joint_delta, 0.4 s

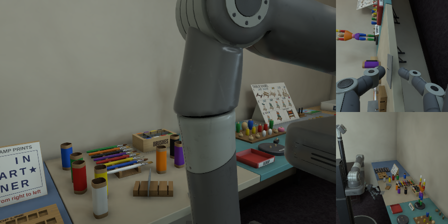R joints -83 72 0 116 -89 86 -21, 323 206 11, 79 -56 -24, -23 9 -97, 26, tips 0 -26 176, 30 122 160, 0 23 178, -30 123 159. Torso joints 745. Base. Camera -154 592 403, 87 -45 -20, -46 -89 0

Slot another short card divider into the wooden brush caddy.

R511506489504488485513501t500500500i500503498r500503497 B500500500
